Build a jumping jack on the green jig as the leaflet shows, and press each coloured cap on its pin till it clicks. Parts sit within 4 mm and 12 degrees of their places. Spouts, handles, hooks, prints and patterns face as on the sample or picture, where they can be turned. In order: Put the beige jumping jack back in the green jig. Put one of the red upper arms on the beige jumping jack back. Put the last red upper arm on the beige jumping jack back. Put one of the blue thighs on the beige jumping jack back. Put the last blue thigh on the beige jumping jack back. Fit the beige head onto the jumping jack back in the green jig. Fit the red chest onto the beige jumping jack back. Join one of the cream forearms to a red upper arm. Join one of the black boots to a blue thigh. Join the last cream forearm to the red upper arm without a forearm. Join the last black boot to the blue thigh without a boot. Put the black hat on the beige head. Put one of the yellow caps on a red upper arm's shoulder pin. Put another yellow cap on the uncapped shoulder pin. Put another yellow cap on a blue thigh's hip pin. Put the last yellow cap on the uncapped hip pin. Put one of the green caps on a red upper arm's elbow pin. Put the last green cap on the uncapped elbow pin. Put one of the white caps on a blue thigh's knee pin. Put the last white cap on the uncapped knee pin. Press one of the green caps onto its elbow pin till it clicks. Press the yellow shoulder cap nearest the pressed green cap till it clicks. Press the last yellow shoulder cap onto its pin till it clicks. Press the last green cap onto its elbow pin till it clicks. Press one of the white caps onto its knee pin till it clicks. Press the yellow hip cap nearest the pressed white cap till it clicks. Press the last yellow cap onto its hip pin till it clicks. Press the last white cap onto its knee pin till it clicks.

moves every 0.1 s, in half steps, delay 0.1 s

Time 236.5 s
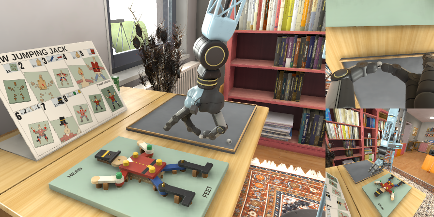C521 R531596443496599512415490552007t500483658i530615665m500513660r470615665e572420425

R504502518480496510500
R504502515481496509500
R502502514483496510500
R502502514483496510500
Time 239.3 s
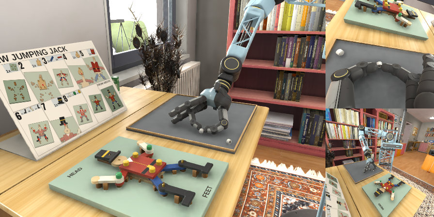C521 R534599460453564439413480546007t500483658i530615665m500513660r470615665e624480565

hold
hold
hold
hold
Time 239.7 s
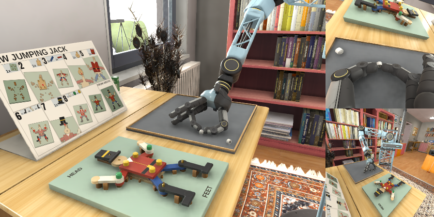C521 R534600460453564439413480546007t500483658i530615665m500513660r470615665e624481565

hold
R501502498
hold
R500504497
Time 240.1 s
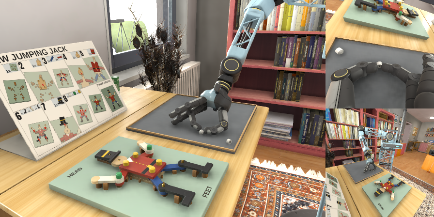C521 R534600460453564439413480546007t500483658i530615665m500513660r470615665e624481565

hold
hold
R500502500t500501500
Rt500501500m500499500
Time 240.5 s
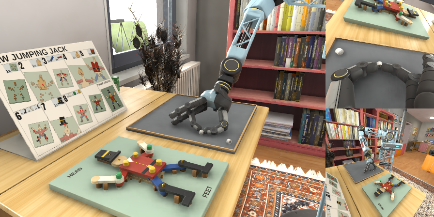C521 R534600459453564439413480546007t500483657i530615665m500514660r470615665e624481565

Rt500499500m500501500
hold
Rt500498500m500502500
Rt500496500i500504497m500505500r500504497
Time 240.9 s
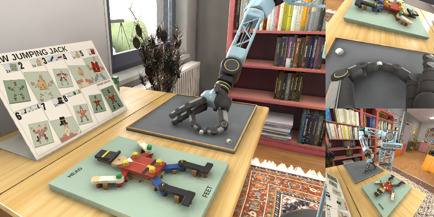C521 R534600460453564439413480546008t500483658i530615665m500514660r470615665e624481565

Rt500496500i500505496m500505500r500505496
Rt500496500i500505496
Rt500497500
Rt500497500
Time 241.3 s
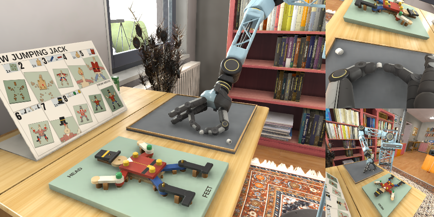C521 R534600460453564439413480546017t500479658i530619662m500519660r470619661e624481565

hold
hold
R500500500
R500492500t500499501
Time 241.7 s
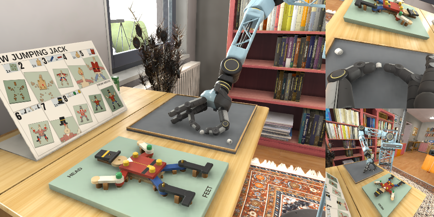C521 R534600460453564439413480546019t500477657i530620661m500519660r470620661e624481565

R501484498501500498500t500500501r500501500
R500484497509502494500t500501501i500503498r500503498
R500488497517502490500t500502500i500504497r500503498
R496492495522502486500i500503497r500502498
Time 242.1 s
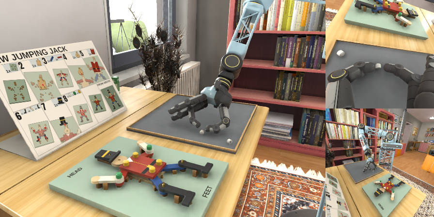C521 R534597459455567442413481546019t500477658i530622659m500519660r470623659e621474563

R498494496522504486500r500502498e412362403
R500494497522504486500i500501499
R500498497524502487500i500503497
R497500498524502487500i500503497
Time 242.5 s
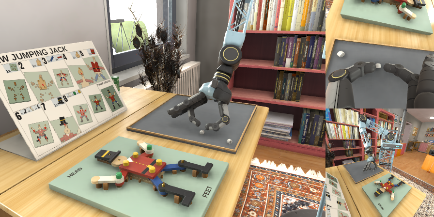C521 R534596459460579454413482545018t500478658i530621661m500519660r470624657e603450545

R498500496522504486500i500505496
R500500497521504488500
R500500497521502488500i500505496
R498502496521502488500i500504497
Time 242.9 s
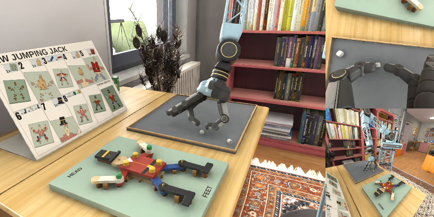C521 R534596459466588467412483545018t500478658i530622659m500519660r470624657e589434523

R498500496520504490500i500502498
R500502497520504490500
R500502497520502490500
R498502496520502490500i500502498
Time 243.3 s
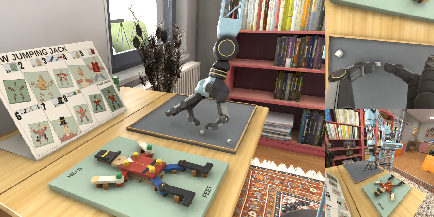C521 R534596459472594479412484544018t500478658i530623658m500519660r470624657e580424500

R500502497520502490500
R500502497519502491500
R500502497519504491500
R500504497519504491500
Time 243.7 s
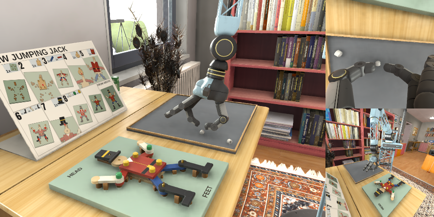C521 R534596459478597491412484544018t500478658i530623659m500519660r470624657e575419477

R498502496520502490500
R500502497520502490500
R500502497519502491500
R500504497519504491500
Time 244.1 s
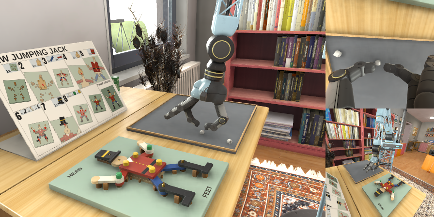C521 R534596459484599503412485544018t500478658i530623659m500519660r470624657e572417455

R498504499520504490500
R498504496521504488500
R498504496523502489500e512512386
R500504497521502491500
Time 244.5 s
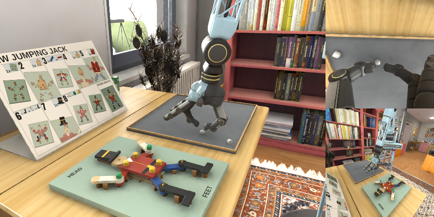C521 R533596458491598516412485544018t500478658i530623659m500519660r470624657e571419433

R500504500521502491500
R500506497525504489500
R499506494530506485500e516540384
R497506493536506484500e516548391
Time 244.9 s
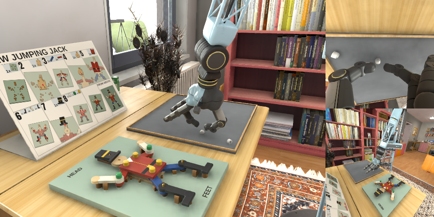C521 R533596459499595531412485544018t500478658i530623659m500519660r470624657e572425413

R497506498539506483500
R498508499543506481500e514574390
R499506494543504481500e514578402
R498506496528502488500
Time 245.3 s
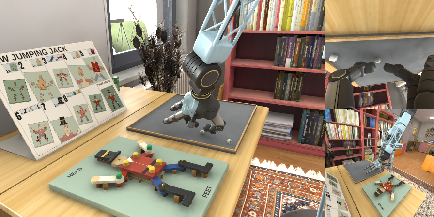C521 R533596458512583555412484544018t500478658i530623659m500519660r470624657e574438392

hold
hold
hold
hold
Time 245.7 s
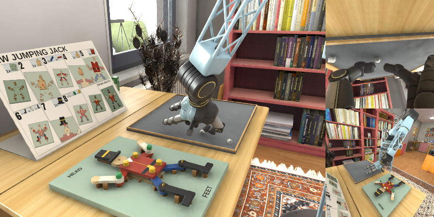C521 R533596458515578561411483543018t500478658i530623659m500519660r470624657e574446384

R503512500500496500500
R506520499500492500500
R504524498
R501520498
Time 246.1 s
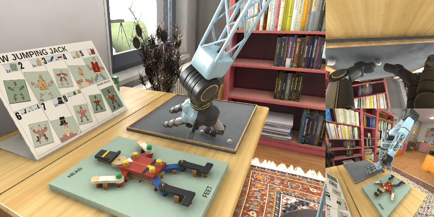C521 R533599458513578562410483540018t500478658i530623659m500519660r470624657e575447383

R499514502
hold
hold
hold
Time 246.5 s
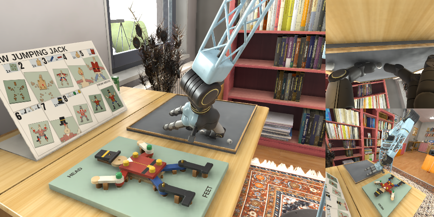C521 R533601458513577562410483540018t500478658i530623659m500519660r470624657e574450382

Rt500503500i500502498m500496500
Rt500505500m500495500
Rm500495500
Rt500504500m500495500
Rt500504500m500495500
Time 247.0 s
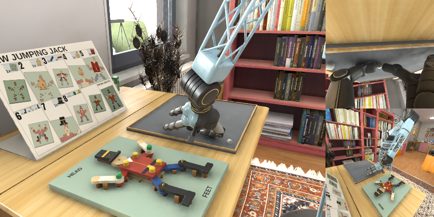C521 R533601458513578562410483540010t500482658i530622659m500515660r470624657e574450382

Rt500504500m500495500
Rt500500499i500501499m500497498r500498501
Ri500499500r500495504
R502504501i500499501r500494505
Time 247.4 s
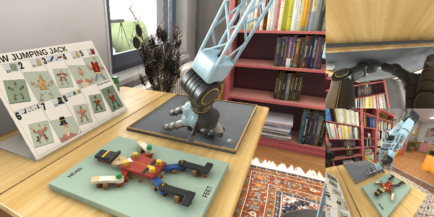C521 R533600458513578562410483540007t500484659i530622660m500514662r470624658e574449382

Ri500499500m500498499
R502502501t500502499i500501499m500498499r500495504
hold
Ri500496503m500499500r500497502
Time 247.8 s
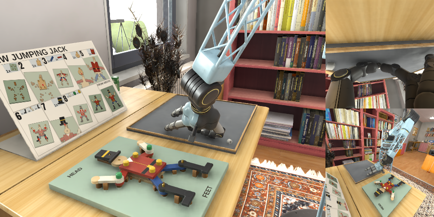C521 R533601458513578562410483540005t500483658i530619662m500511659r470618663e574450382

R500500503t500503501i500505495m500498501r500508493
R500496503t500505501m500496501
R499492502t500505500
R500488500499500502500t500505500
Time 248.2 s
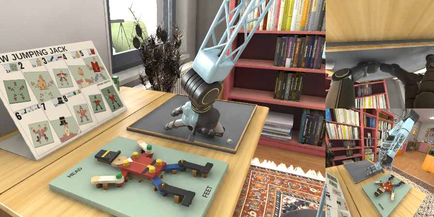C521 R534600458513578562410483540001t500486658i530621659m500509660r470621659e574449382

R500486500495502507500t500501499i500501500m500498499r500501500
R502486501489506519500t500501499i500498502m500497498r500498502
R502492501489508519500i500495504r500495505
R502498501493504510500i500493506r500494505
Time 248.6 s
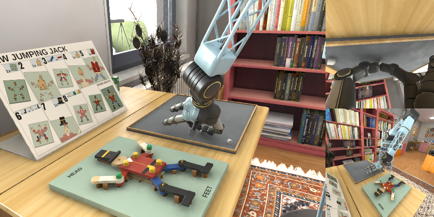C521 R533597458509580559412479542000t500488658i530625657m500508660r470624657e576444383

Ri500494505m500497499r500494505
Ri500495504r500497502
Ri500496503r500497502
R502502501500496500500i500498501m500498499
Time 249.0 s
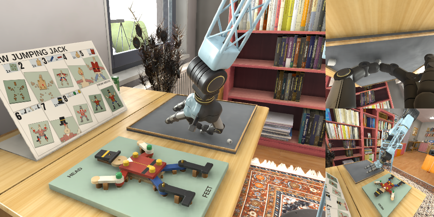C521 R533597458507582556413477544000t500488658i530617663m500508660r470617663e576442385

R502502504498482496500t500497499i500502498m500502499r500502499
R503500507497470493500t500492500i500507494m500509500r500506495
R503500510497462493500t500490500i500509493m500513500r500508494
R503500510499458494500
